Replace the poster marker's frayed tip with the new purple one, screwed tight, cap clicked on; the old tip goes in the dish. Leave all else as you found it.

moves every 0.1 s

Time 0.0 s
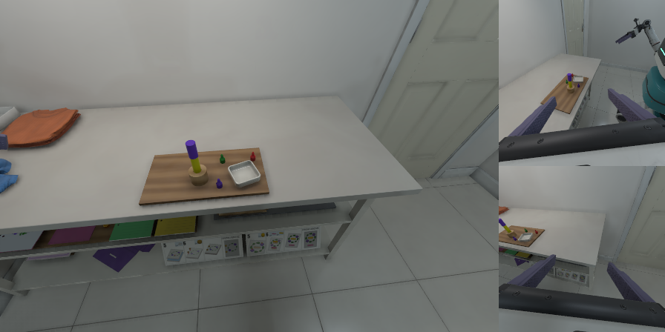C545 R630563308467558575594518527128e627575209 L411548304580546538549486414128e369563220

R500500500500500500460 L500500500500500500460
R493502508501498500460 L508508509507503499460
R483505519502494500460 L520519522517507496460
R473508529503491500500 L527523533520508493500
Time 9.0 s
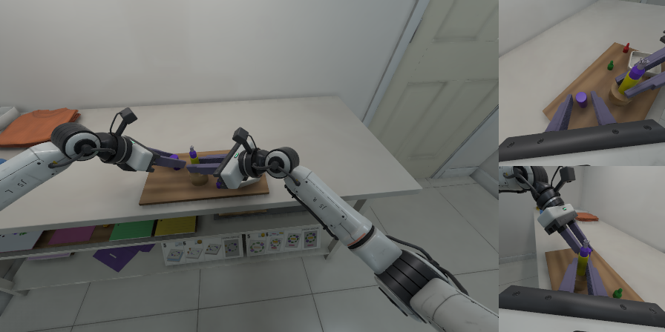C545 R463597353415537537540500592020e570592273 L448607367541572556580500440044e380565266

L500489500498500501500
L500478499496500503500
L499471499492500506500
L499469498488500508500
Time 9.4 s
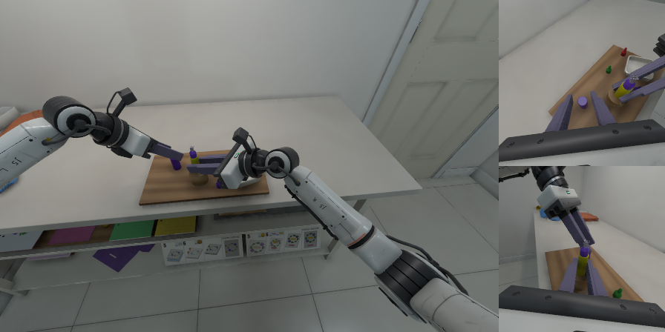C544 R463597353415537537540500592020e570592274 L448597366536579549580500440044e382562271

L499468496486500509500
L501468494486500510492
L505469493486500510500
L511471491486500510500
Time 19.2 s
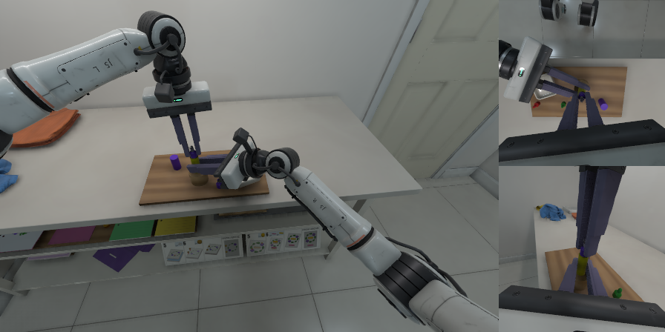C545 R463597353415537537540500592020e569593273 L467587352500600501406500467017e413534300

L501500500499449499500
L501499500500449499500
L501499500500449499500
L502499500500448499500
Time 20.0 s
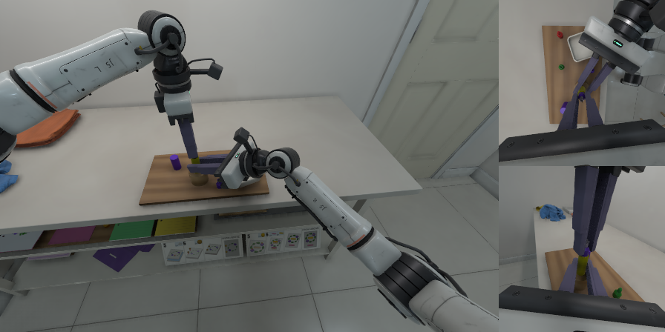C545 R463597353415537537540501592020e569593273 L467587352500600500524500403017e414534301

L502499501501449499500
L501499501500449499500
L501499502500448499500
L501499502500448499500
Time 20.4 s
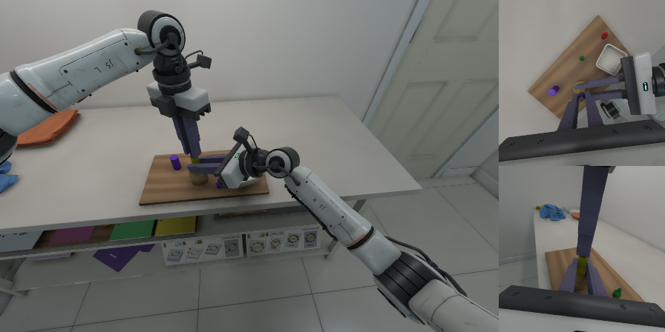C545 R463597353415537537540501592020e569593273 L467587351500600500591500458017e414535301

L501499502501449500500
L501499502501449500500
L501499502501448499500
L500499502500448499500
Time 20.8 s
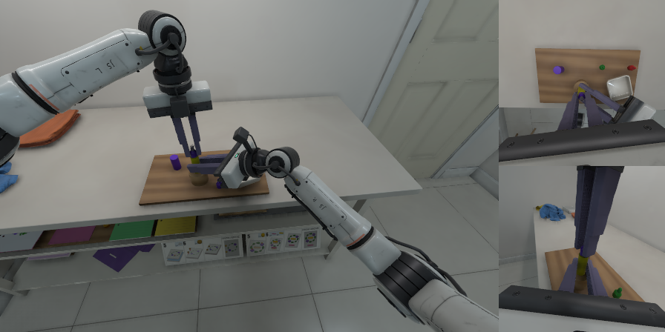C545 R463597353415537537540501592020e569593273 L467587351500600500597500525017e414535301

L500499502500449499500
L500498502501449500500
L500498502501448500500
L500498502500448500500
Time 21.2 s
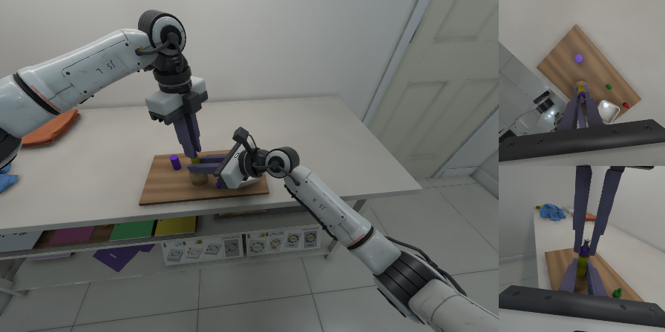C545 R463597353415537537540500592020e569593273 L467587351500600500542500591017e414536301

L499498501500449500500
L499498501501449500500
L499498501501452500500
L500498501500470500500
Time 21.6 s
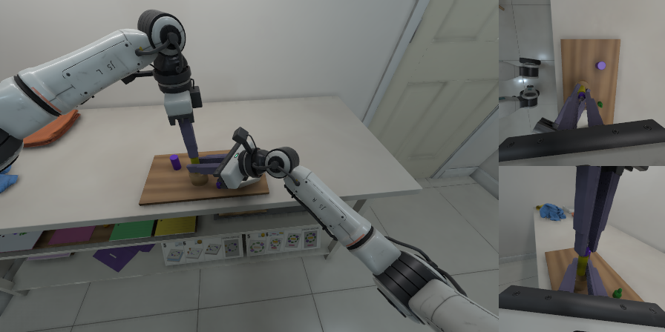C545 R463597353415537537540500592020e569593273 L467587352500600500471500596017e414537301

hold
hold
hold
L500499500500500499510
hold
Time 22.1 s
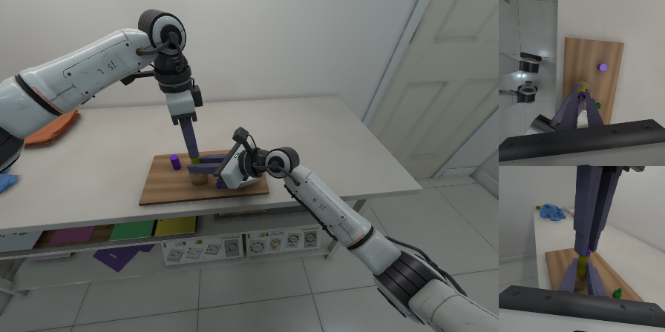C545 R463597353415537537540500592020e569593273 L467587352500600500468500595017e415537301

hold
hold
L499500500500512500500
L499500500500533501500
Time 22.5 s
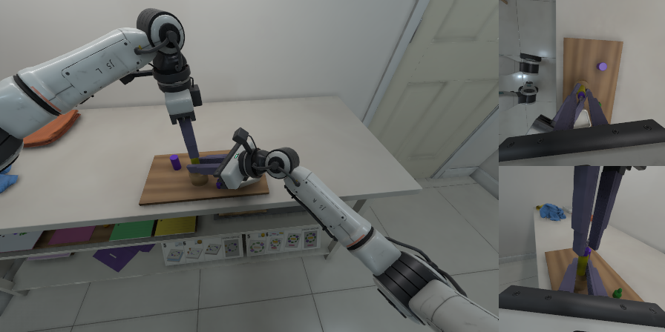C545 R463597353415537537540500592020e569593273 L467586352501600500475500597027e414537301

L500501500501546501500
L501501500500550500500
L500500500500551500500
L500500500500552500500
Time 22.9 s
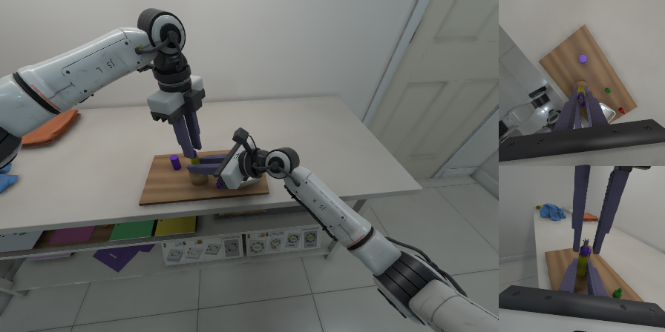C545 R463597353415537537540500592020e569593273 L467586352500600500547500588027e415536301

L500501500500552500500
L500501500500551500500
L500500500501551500500
L500500500501551500500
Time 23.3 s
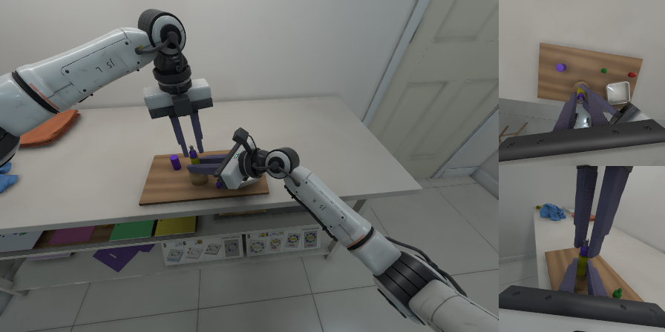C545 R463597353415537537540500592020e569593273 L467586352500600500596499528027e414535301

L499500500500551500500
L500500500500552500500
L500500500500552500500
L500500500500551500500
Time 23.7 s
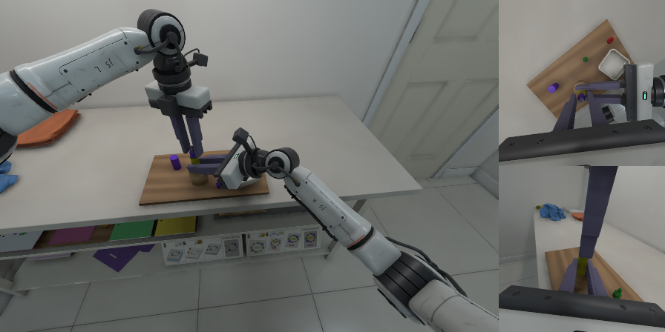C545 R463597353415537537540500592020e569593273 L467586352500600500588500452027e414535301

L500500500500551500500
L500500500501551500500
L500500500501551500500
L500501500500551500500
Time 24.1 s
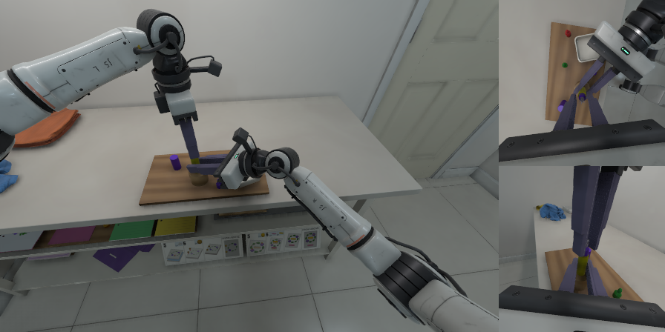C545 R463597353415537537540500592020e569593273 L467586352501600501537500407027e414534300

L500501501500551500500
L500500501500552500500
L500500500500552500500
L500500499500551500500
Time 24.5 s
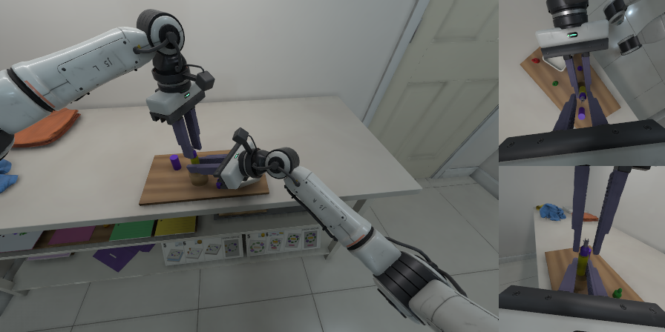C545 R463597353415537537540500592020e569593273 L467587352501600500451501413027e414534300

L500500500500551501500
L500500500501551501500
L500501500501551500500
L500501500500551500500
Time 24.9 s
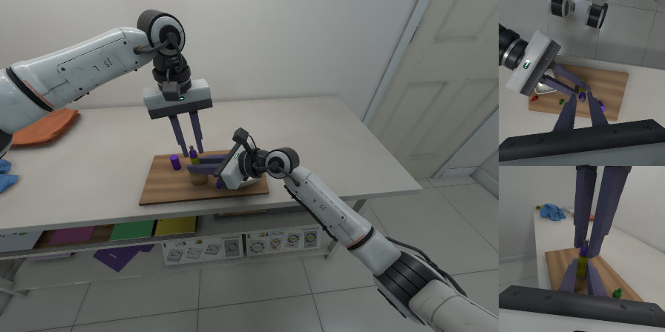C545 R463597353415537537540500592020e569593273 L467587352501600501404501473027e413534300

L500501500500551500500
L500500500500552500500
L500500500500540501500
L500500500500518501500
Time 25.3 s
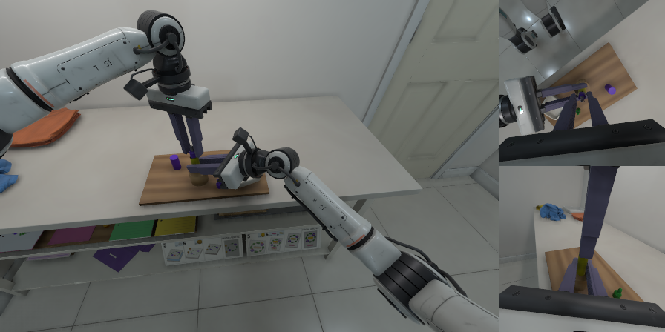C545 R463597353415537537540500592020e569593273 L467587352501600500410501543027e414533300

L500500500500504500500
hold
L500500500500500500473
hold
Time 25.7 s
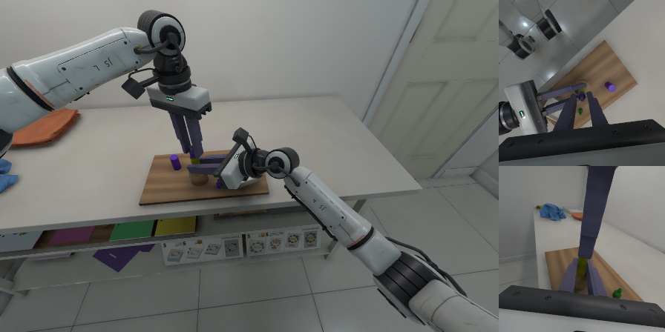C545 R463597353415537537540500592020e569593273 L467587352501600500411500547027e414533300

hold
hold
hold
hold
L500500500500488500500
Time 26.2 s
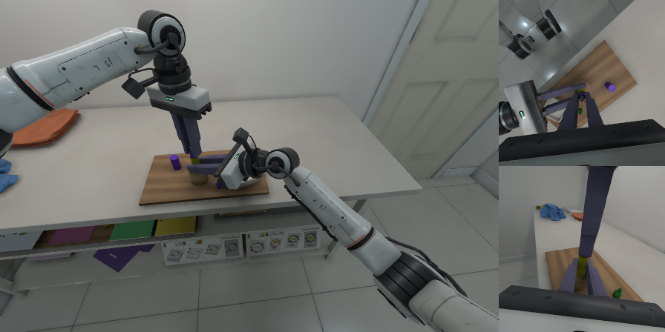C545 R463597353415537537540500592020e569593273 L467587352500600500411500546017e414533300

L500500500500467500500
L500500500500453500500
L500500500500450499500
L501500500500449499500
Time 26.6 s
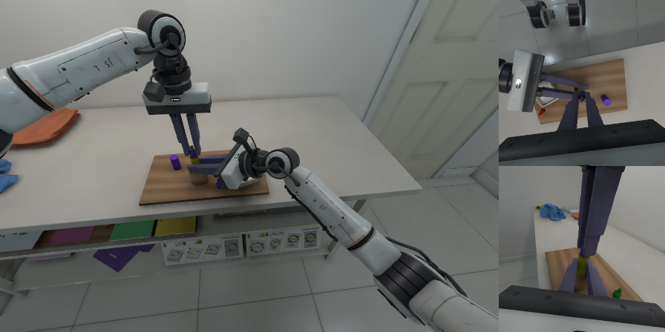C545 R463597353415537537540500592020e569593273 L467587352500600501401500486017e413534300

L501500500499449499500
L501499500499449499500
L501499500500449499500
L502499500500449499500
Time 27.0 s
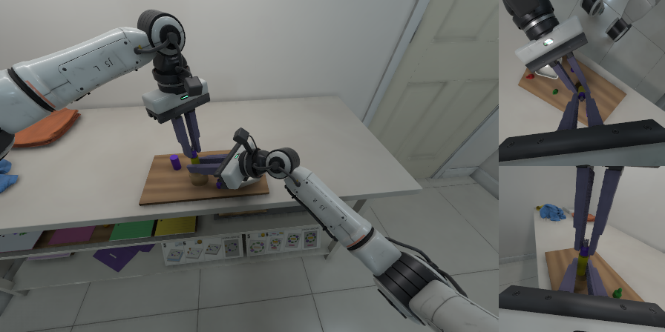C545 R463597353415537537540500592020e569593273 L467587352500600500440500420017e414534300

L502499501500448499500
L502499501500448499500
L502499501500449499500
L502499501501449499500
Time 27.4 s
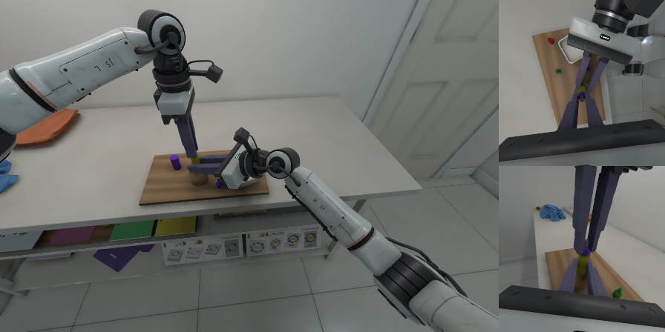C545 R463597353415537537540501592020e569593273 L467587352500600500515500401017e414534301

L502499501501449499500
L501499501500449499500
L501499502500449499500
L501499502500448499500
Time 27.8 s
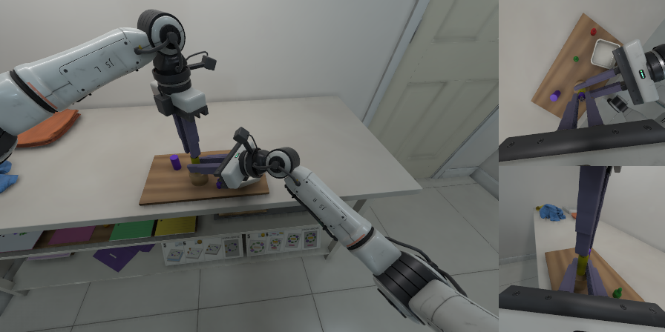C545 R463597353415537537540501592020e569593273 L467587351500600500580500440017e414535301

L501499502501448500500
L501499502501449500500
L501499502501449499500
L500499502501448499500
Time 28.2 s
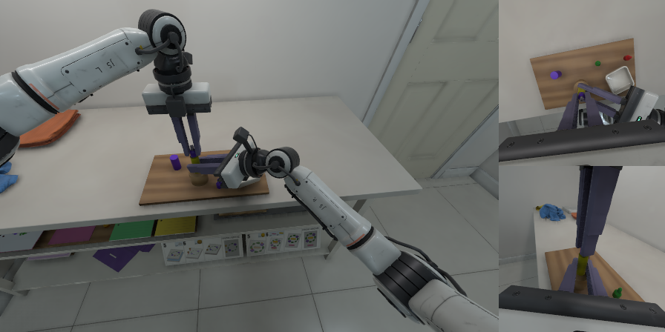C545 R463597353415537537540501592020e569593273 L467586351500600500599500515017e414535301

L500498502500448499500
L500498502500449499500
L500498502501449500500
L500498502501448500500
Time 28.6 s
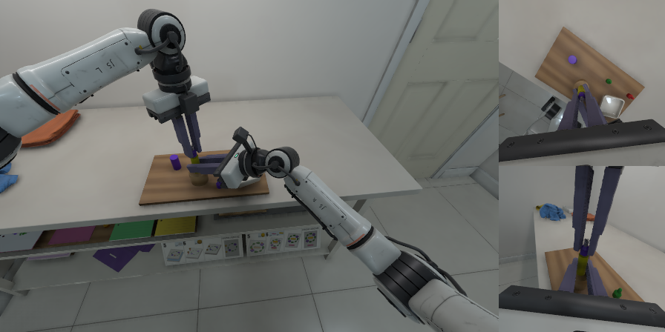C545 R463597353415537537540500592020e569593273 L467586351500600500559500581017e415536301

L499498502500448500500
L499498501500449500500
L499498501501449500500
L499498501500460500500
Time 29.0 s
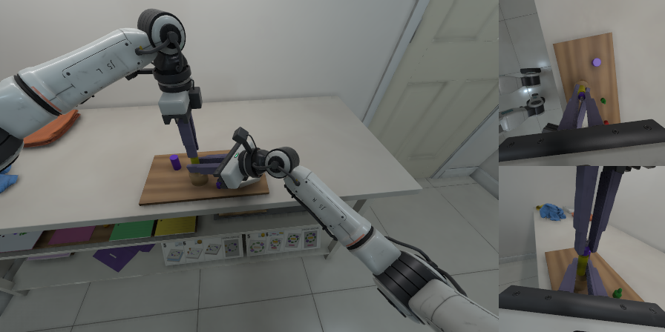C545 R463597353415537537540500592020e569593273 L467586352500600500484500599017e414537301

L500498501500481500500
L500498501500495500500
hold
hold
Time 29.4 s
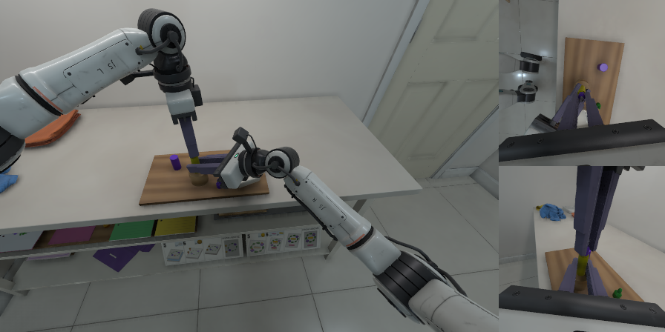C545 R463597353415537537540500592020e569593273 L467586352500600500468500595017e415537301

L500498500501500500510
hold
hold
hold
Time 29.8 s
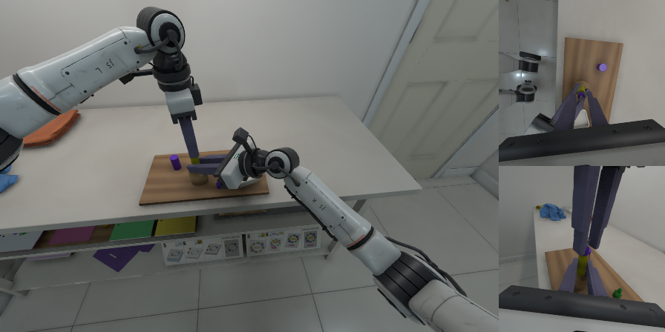C545 R463597353415537537540500592020e569593273 L467586352500600501467499595027e415537301

L500501500499512500500
L500501500499533500500
L500501500500547500500
L499501500501551500500
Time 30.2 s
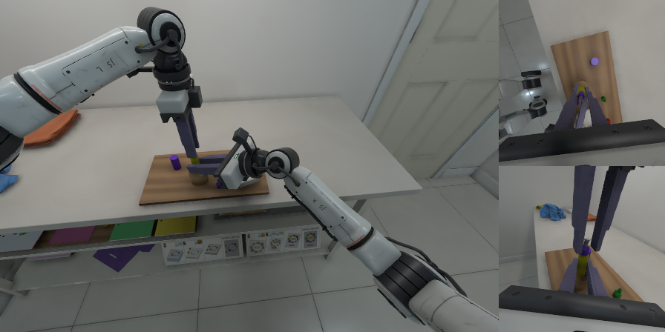C545 R463597353415537537540500592020e569593273 L467586352501600500510500600027e415536301

L499501500501551500500
L500500500500551500500
L501500500500552500500
L500500500500552500500
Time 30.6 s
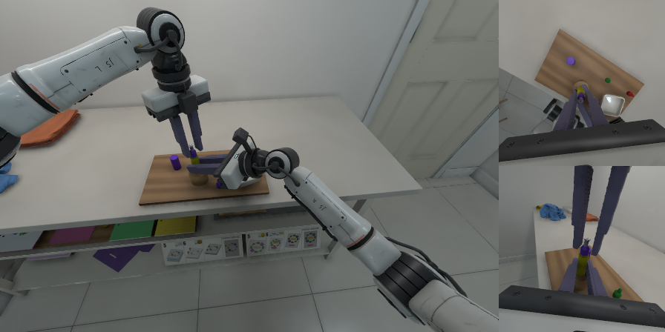C545 R463597353415537537540500592020e569593273 L467586352501600500571500570027e414536301

L500501500501551500500
L500501500501551500500
L500500500500551500500
L500500500500551500500
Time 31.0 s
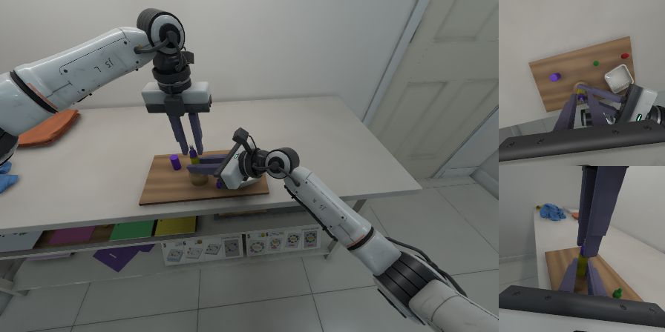C545 R463597353415537537540500592020e569593273 L467586352501600500599499489027e414535301

L500500500501551500500
L499500500501551500500
L500500500500552500500
L501500500500552500500
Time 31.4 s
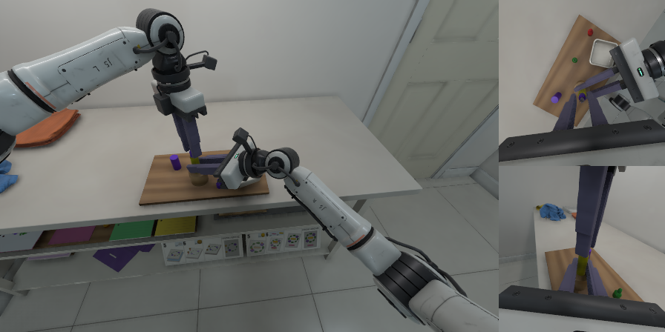C545 R463597353415537537540500592020e569593273 L467586352501600500562500422027e414535300

L500500500500551500500
L500500500500551500500
L500500500501551500500
L500501500501551500500
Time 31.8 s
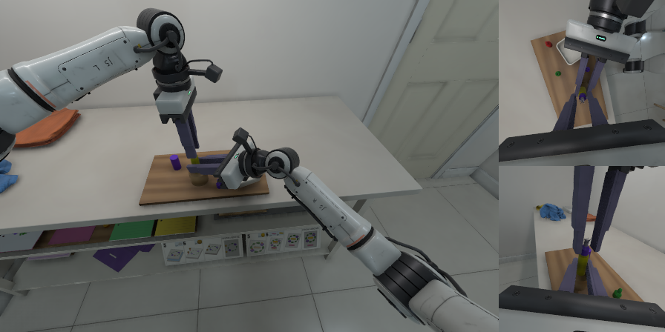C545 R463597353415537537540500592020e569593273 L467586352501600500499500400027e414534300

L500501500500551501500
L500500500500552501500
L500500500500552500500
L500500500500551500500
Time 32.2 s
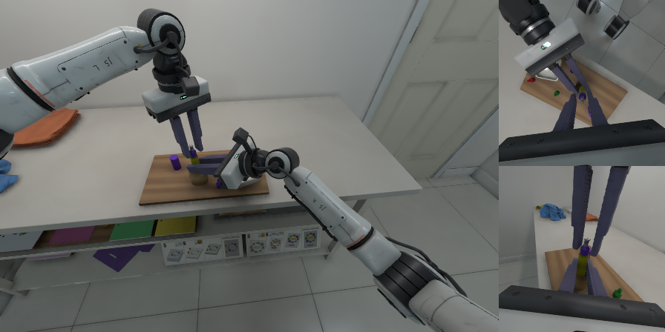C545 R463597352415537537540500592020e569593273 L467586352501600500421501438027e414534300

L500500500500551500500
L500500500500551500500
L500500501501551500500
L500501501501551500500
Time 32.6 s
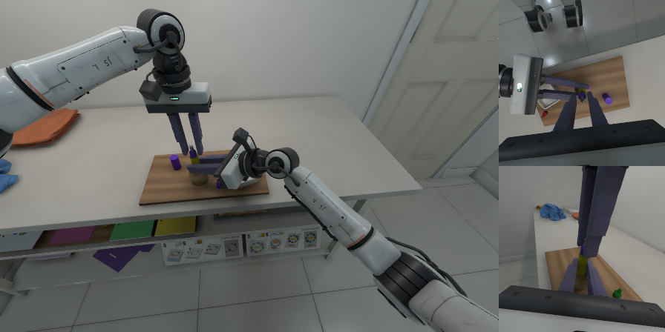C545 R463597353415537537540500592020e569593273 L467586352501600500401501512027e414533300

L500501500500540501500
L500500500500519501500
hold
L499500500
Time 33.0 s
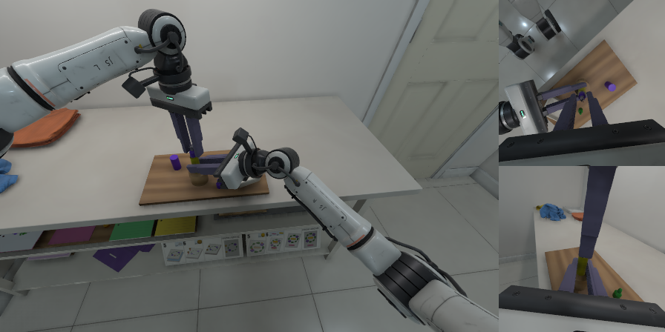C545 R463597353415537537540500592020e569593273 L467586352500600500412500547027e414533300

L499500500500499500473
hold
hold
hold
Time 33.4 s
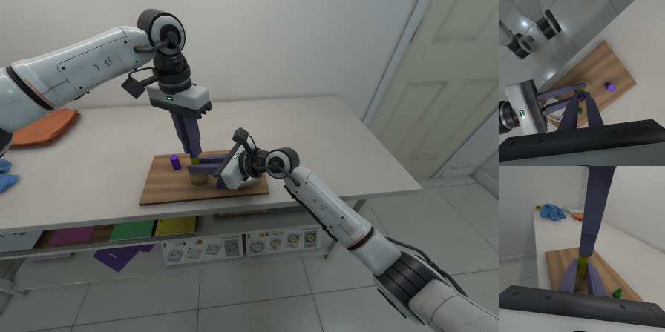C545 R463597353415537537540500592020e569593273 L467586352500600501411500546017e414533300

hold
hold
L500500500500488500500
L500500500500467500500
L500500500500453499500
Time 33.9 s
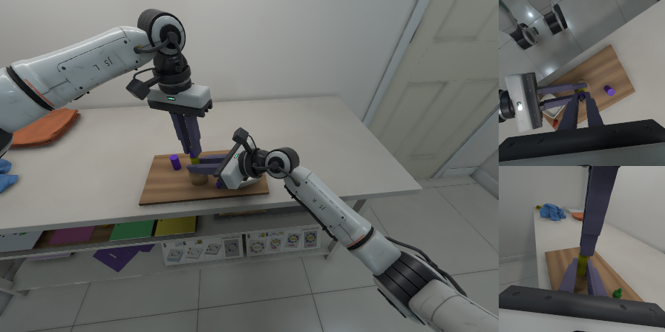C545 R463597353415537537540500592020e569593273 L467586352500600501403500524017e414533300

L501500500499449499500
L501500500499448499500
L501500500500448499500
L501500500500448499500
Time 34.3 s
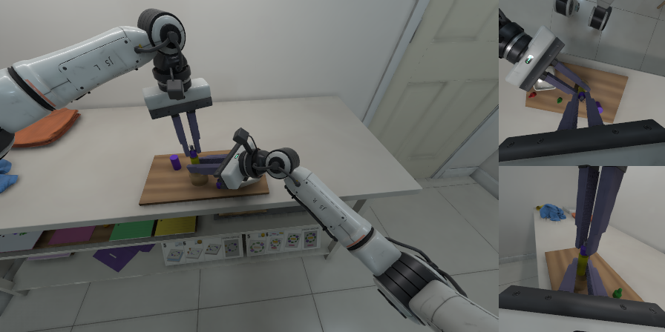C545 R463597352415537537540500592020e569593273 L467586352500600500415500447017e414534300

L502500500500448499500
L502500500500448499500
L502499500500448499500
L502499501501447499500
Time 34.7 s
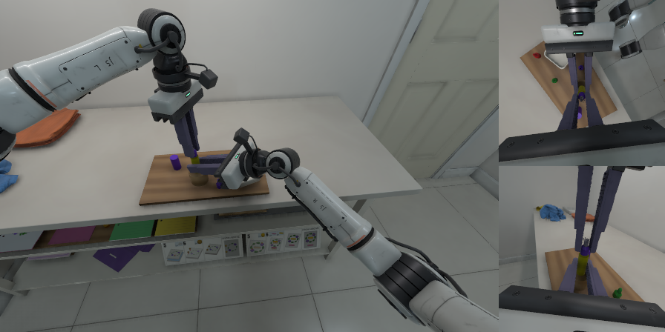C545 R463597353415536537540500592020e569593273 L467586352500600500479500402017e414534301

L502499501501447499500
L502499501501448499500
L502499501501448499500
L502499502501448499500
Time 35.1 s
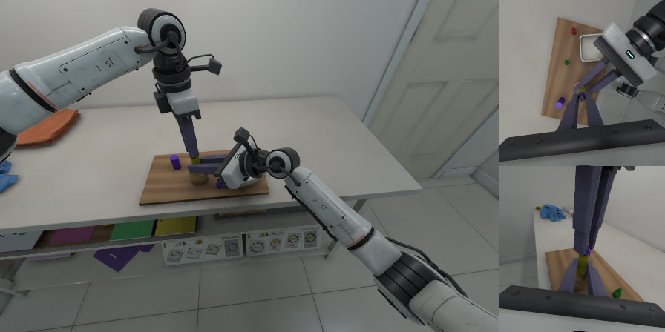C545 R463597353415537537540501592020e569593273 L467586351500600500556500417017e414535301

L502499502501448499500
L501499502501448499500
L501499502501448499500
L501499502501447499500
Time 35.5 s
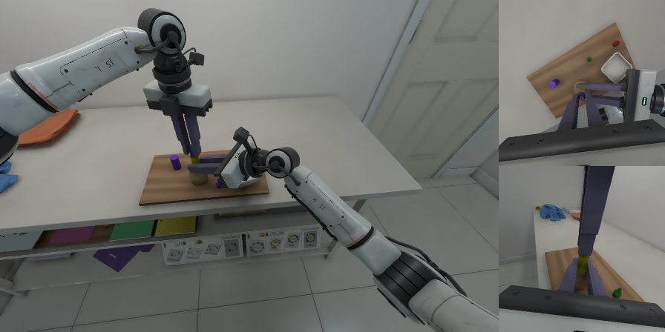C545 R463597353415537537540501592020e569593273 L467586351500600500598500482017e414535301

L501499502501447499500
L500499502500448499500
L500499502500448499500
L500499502501447500500
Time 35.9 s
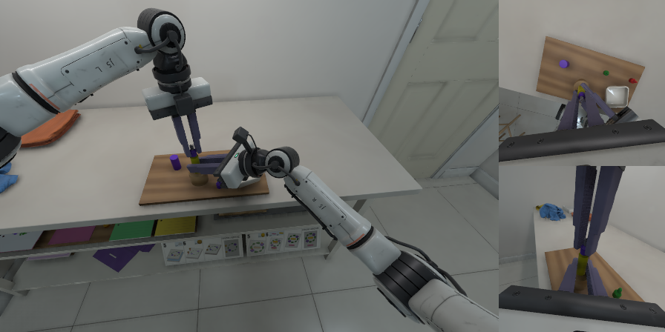C545 R463597353415537537540501592020e569593273 L467586351501600499587500550017e415536301

L499499502501447500500
L499498502501448500500
L499498502500448500500
L499498502500447500500
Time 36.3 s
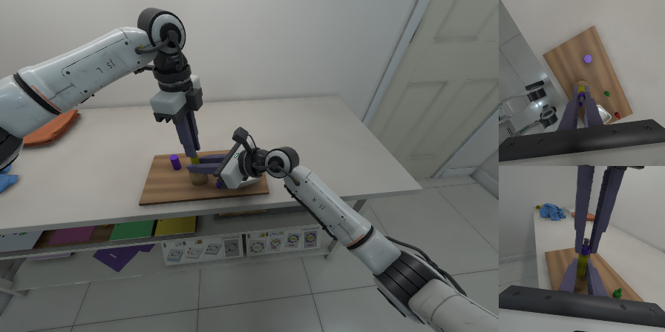C545 R463597353415537537540500592020e569593273 L467586351500600500514500599017e415536301

L499498501500447500500
L499498501500460500500
L499500500500481500500
hold
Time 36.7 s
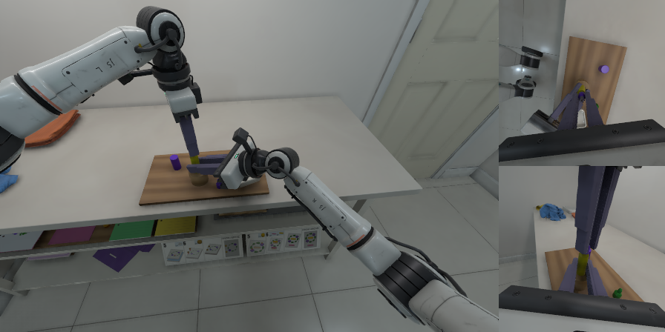C545 R463597353415537537540500592020e569593273 L467585352501600500459500591017e415537301

hold
R500501500499500500524
hold
hold
hold
